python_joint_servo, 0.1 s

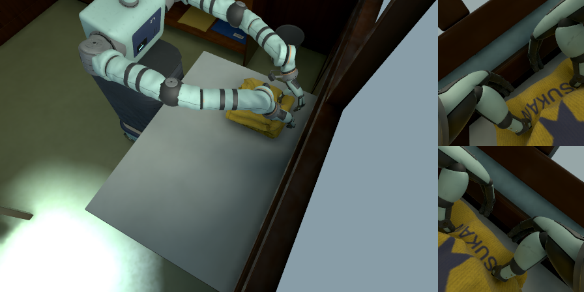R joints 105 27 -82 37 -103 53 -162, 774 -34 85, -3 26 -97, 99 13 0, 57, tips 12 1 103, 18 71 105, 3 71 106. L joints 95 27 -55 42 83 -65 53, 773 52 85, -2 -26 -96, -100 8 0, 57, tips 14 -1 103, 17 -71 105, 3 -71 105. Torso joints 127. Base. Camera 791 -589 912, -20 38 -91, 88 48 1
right.servo_j([1.825, 0.465, -1.423, 0.645, -1.793, 0.929, -2.830])
right.gripper.move(0.057)
right.move_thumb(0.012, 0.001, 0.103)
right.move_index(0.018, 0.071, 0.105)
right.move_middle(0.003, 0.071, 0.106)
left.servo_j([1.663, 0.472, -0.955, 0.741, 1.440, -1.134, 0.922])
left.gripper.move(0.057)
left.move_thumb(0.014, -0.001, 0.103)
left.move_index(0.017, -0.071, 0.105)
left.move_middle(0.003, -0.071, 0.105)
torso.move(0.127)
base.move(0.000, 0.000, 0.000)

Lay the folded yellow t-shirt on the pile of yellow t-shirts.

right.servo_j([1.828, 0.441, -1.414, 0.594, -1.777, 0.935, -2.869])
right.gripper.move(0.053)
right.move_thumb(0.013, 0.006, 0.104)
right.move_middle(0.004, 0.071, 0.105)
left.servo_j([1.672, 0.457, -0.950, 0.704, 1.446, -1.128, 0.896])
left.gripper.move(0.051)
left.move_thumb(0.012, -0.007, 0.104)
